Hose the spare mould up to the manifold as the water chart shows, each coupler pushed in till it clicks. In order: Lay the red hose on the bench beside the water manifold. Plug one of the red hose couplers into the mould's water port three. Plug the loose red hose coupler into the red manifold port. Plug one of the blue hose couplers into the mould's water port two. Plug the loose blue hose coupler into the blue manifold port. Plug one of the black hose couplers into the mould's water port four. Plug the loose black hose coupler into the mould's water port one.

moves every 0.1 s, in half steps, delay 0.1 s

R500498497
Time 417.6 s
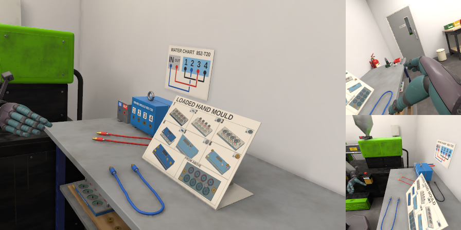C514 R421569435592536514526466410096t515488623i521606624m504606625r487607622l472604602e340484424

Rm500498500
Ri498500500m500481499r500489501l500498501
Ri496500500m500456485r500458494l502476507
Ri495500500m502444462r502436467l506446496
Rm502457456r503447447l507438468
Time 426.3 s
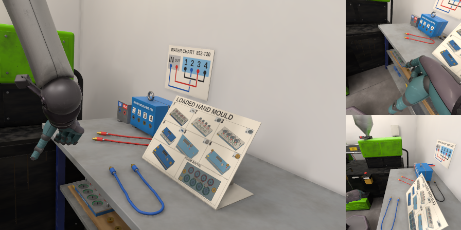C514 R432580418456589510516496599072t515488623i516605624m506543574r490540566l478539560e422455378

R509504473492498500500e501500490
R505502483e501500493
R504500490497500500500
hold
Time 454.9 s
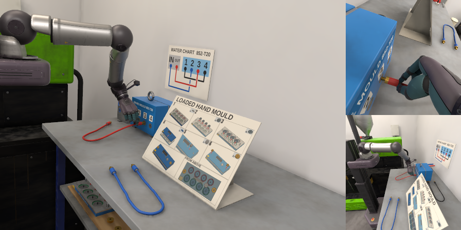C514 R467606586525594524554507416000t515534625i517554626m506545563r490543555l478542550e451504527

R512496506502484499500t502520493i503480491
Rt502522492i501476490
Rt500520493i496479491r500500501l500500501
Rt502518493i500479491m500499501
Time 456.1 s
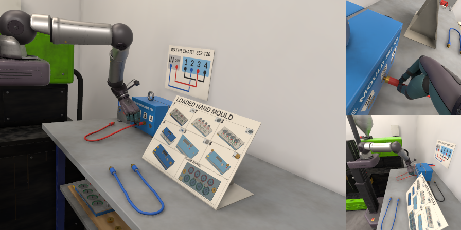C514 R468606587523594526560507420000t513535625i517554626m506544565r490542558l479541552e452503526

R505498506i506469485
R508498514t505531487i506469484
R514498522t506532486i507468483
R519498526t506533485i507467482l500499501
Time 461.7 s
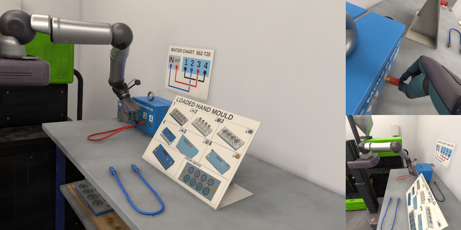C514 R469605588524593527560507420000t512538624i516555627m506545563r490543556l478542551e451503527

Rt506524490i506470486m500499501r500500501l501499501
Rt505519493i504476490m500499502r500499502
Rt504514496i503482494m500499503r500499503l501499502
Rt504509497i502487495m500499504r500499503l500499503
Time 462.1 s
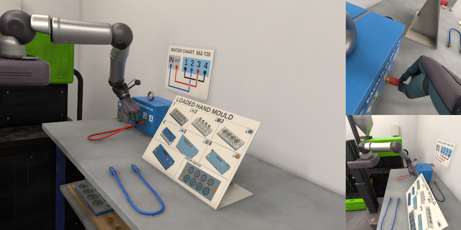C514 R469606588524593527560507420000t512537625i517555627m506544565r490542558l479541552e451503527

Rt504511497i502485495r500499503
Rt504513496i503484495m500500503l500499502
Rt504514496i503483494
Rt504516495i503482493
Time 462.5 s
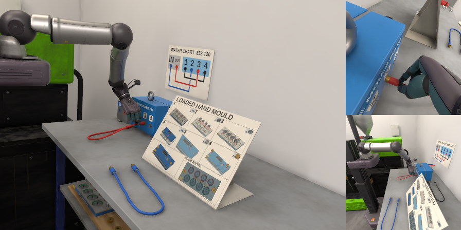C514 R469606588523594527560507420000t513536625i517554626m506544569r490541561l478540555e451503527

Rt504517495i503481493
Rt504518494i503480492
Rt504519493i504479491m500500499
Rt503517494i502480492
R500498500500500500500t501511496i499486495
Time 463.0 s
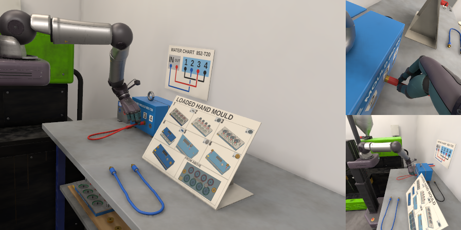C514 R469606588523594527560508420000t514536625i518554627m506544569r490541561l478540555e451503527

Rt503510497i501487496m500500501r500500501l501500501
hold
hold
R499498498
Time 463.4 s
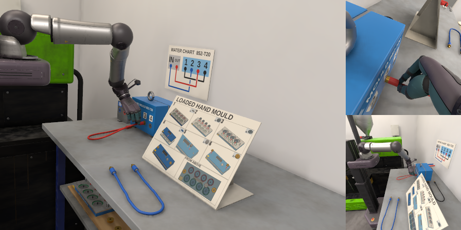C514 R469606588523594526560507420000t513535625i517553626m506544569r490541562l479540556e451503527

R499498498
Rm500500501r500500501l500500501
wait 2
Rt502510497i501491497m500500501
R500498500t502501499i500502500m500500502r500499501l500500501
R501500502t502490499i499516500m500500504r500499503l500500502
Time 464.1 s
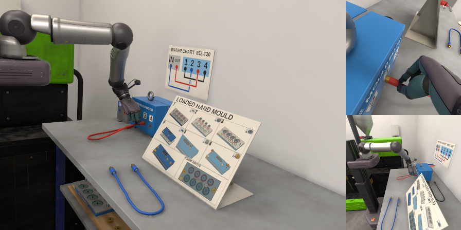C514 R469606588523594526560507420000t513534625i516553626m506544571r490541563l479539557e451502527

Rt502486499i498523500
Rt501485499i498525498
Rt500491500i499512498l500500501
Rt500497500i500502499
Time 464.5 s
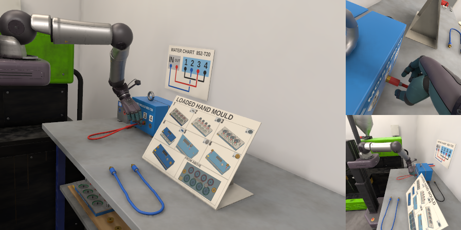C514 R469606589523594526560507420026t515520624i515577625m506544574r490540566l478539559e451503527

hold
R499498498
Ri500499500
R498486497
R492460493
R477438492500496497500
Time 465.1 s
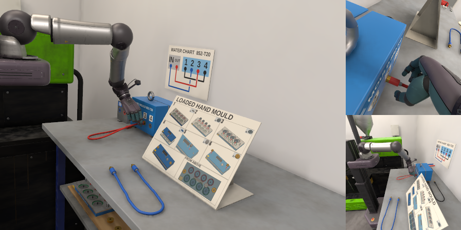C514 R469605589523594526560507420025t515519624i515575625m506544574r490540566l478539559e451501527

R452424496502488493500
R425434507503480490500
R402462519504470485500e482474533
R395502534502468483500e478508554
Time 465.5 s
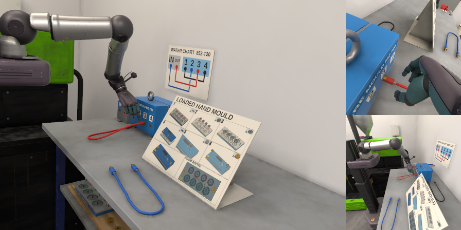C514 R461594589525592529566506425025t515519624i515575625m506544574r490540566l478539559e450493527

R409542546502470483500e471536572
R435566554503476488500e470560573
R466576551e473566560
R487566540e478558544
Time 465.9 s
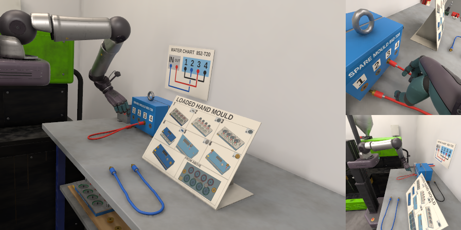C514 R448600596527590534577501436025t515519624i515575625m506544574r490540566l478539559e446500538

R498544521
hold
hold
hold
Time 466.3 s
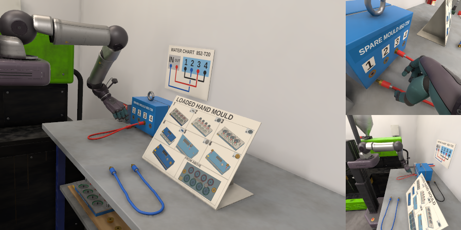C514 R447607601527590535578500438025t515519624i515575625m506544574r490540566l478539559e444505541

hold
R507514510500502500500t500504500i500496500
R513530518
R517548522500504500500t500504500i500496500
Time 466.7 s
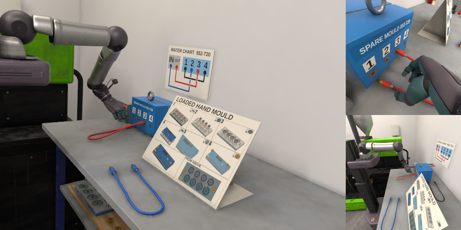C514 R448609602528590535578500437022t515522624i515573625m506544574r490540566l478539559e444507542

R516554521500504500500t500504500i500496500
R511552514i500496500
R508544507t500503500i500496500
R504528502t500503500i500496500
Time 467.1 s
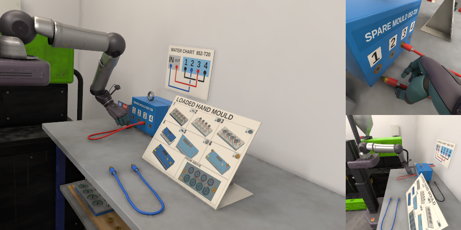C514 R451618605528590534577500436016t515525624i515568625m506544574r490540566l478539559e441513545

Rt500504500i500496500
R500504497t500504500i500496500
R500504497i500496500
Rt499504500i500496500
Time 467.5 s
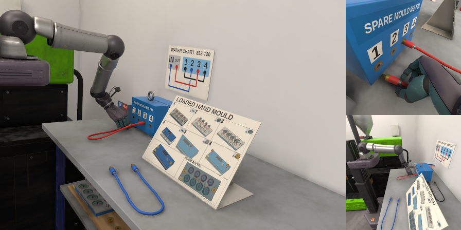C514 R450619605528590534577501436011t516528624i515564625m506544574r490540566l478539559e441514546

Rt499505500i500496500
Rt499500500i500495500
Ri500495500
Ri500495500
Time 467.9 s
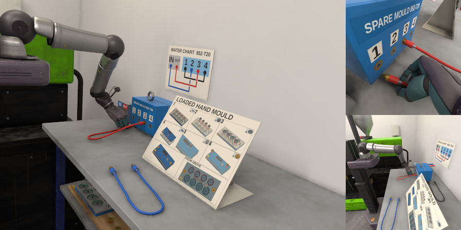C514 R450619605528590535577501436008t516528625i516559626m506544574r490540566l478539559e441514546

Ri501495500
Ri501495500
Ri501494500
Rt500506499i501495498
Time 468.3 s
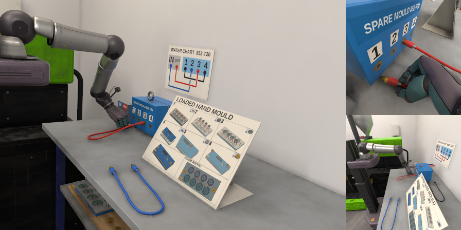C514 R450619605528590535577501436006t516528624i517554626m506544574r490540566l478539559e441514546

Rt501518496i503485494m500500498r500500498l501500498
Rt502528491i504477488m500500497r500500497
R493490490499496498500t502530489i504475487l501500497
R477470482499488498500i503475486m500500497r500500497
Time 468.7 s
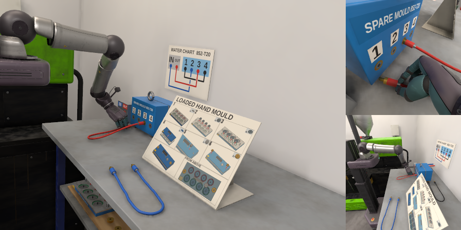C514 R450619605528590535577501436001t516531624i518551625m506544571r490540563l479539557e441514546

R453446478497480500500t502529488i504474486m500500497r500500497l501500498
R433426478498474501500t501521493i503481492m500500497l500500498
R416422495500478503500t501514496i502487495m500500497r500500497l500500498
R407430523500484503500m500500497l500500498e484466522
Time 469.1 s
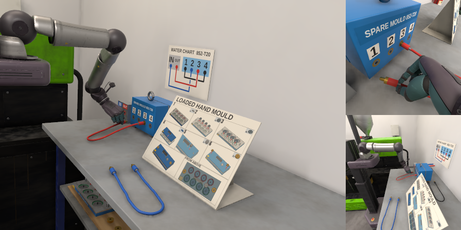C514 R441610603523590537584501446002t516531625i517551625m506544568r490540560l479540555e442505544

R402444549501494504500t501519494i503484493m500500497r500501497l500501498
R402458569499502506500t501522493i503481492m500500497l500501498
R421476575500512507500t502524491i504479490m500500497l500501498
R450496573500524510500t502527490i505476488m500501498r499501498
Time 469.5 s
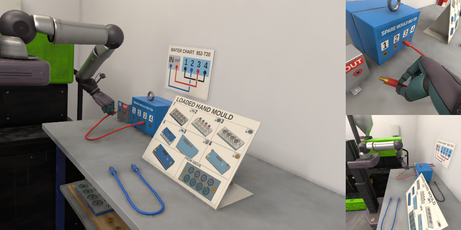C514 R426602612520591537584503446002t516531625i517550625m506544564r491541558l479541552e436504552

R487518555500530510500t503530488i505474486l500501499
R520532530500532510500t503531487i506473485m500501499r499501499l500501499
R531532512500524507500t502523492i504480491r500502499
R526520501t501516495i503487495
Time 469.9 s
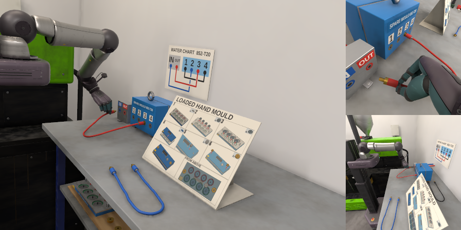C514 R426606619521592533574507433002t516531625i517550625m506545563r490542556l478542551e432510557

hold
Rt501517495
hold
hold
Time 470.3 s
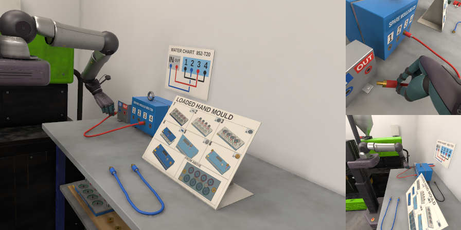C514 R428608619521592533573507432001t516532625i522551626m506545563r490543556l478542551e432511556

R515498504495508504500
R530496507489514506500
R541494512486518508500
R543494510485518506500
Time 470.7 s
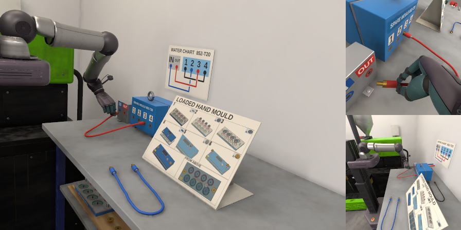C514 R432607620521594528568506427001t515532625i522551626m506545563r490543556l478542551e431512557

R530494507489512506500
hold
hold
hold
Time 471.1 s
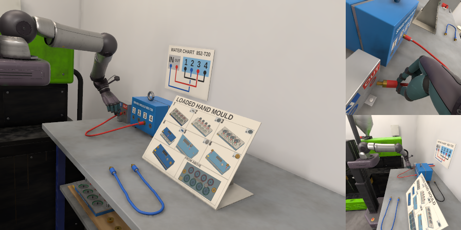C514 R435607621520595522564504424001t515532625i522551626m506545563r490543556l478542551e430513558

hold
R507500502
R510500507
R513498510
R511496512
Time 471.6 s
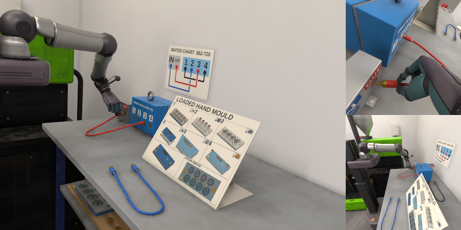C514 R436607622520596522565504424001t515532625i522551626m506545563r490543556l478542551e430513559

R502494516500502500500
R491494522
R485492526500504500500t502516495i497485493
R483490528t503519494i498481492
